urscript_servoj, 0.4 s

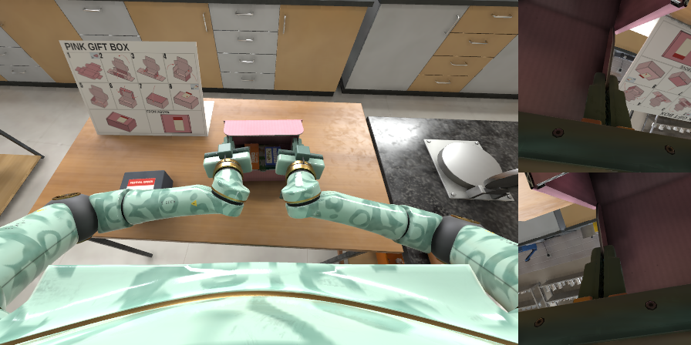R joints 33 29 -74 115 -6 -99 118, 476 -108 943, 94 -8 -32, 11 99 7, 2. L joints 42 25 -84 112 3 -109 128, 479 86 947, 94 10 -32, -13 99 -7, 2. Torso joints 383. Base. Head 0 60. Camera 117 0 1403, 50 0 -87, 0 -100 0
servoj([0.5715, 0.5012, -1.2909, 2.0039, -0.0978, -1.7300, 2.0555]) # right
rq_move(251) # right
servoj([0.7325, 0.4412, -1.4577, 1.9561, 0.0598, -1.9100, 2.2417]) # left
rq_move(250) # left
set_torso([0.383])
set_base([0.000, 0.000, 0.0000])
set_head([-0.0010, 1.0518])

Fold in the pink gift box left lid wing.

servoj([0.5174, 0.4868, -1.4126, 1.8400, -0.4659, -1.6924, 2.2945]) # right
rq_move(255) # right
servoj([0.6748, 0.4202, -1.5937, 1.7952, -0.2809, -1.8928, 2.4559]) # left
rq_move(254) # left
set_base([0.000, 0.000, 0.0005])
set_head([-0.0028, 1.0513])
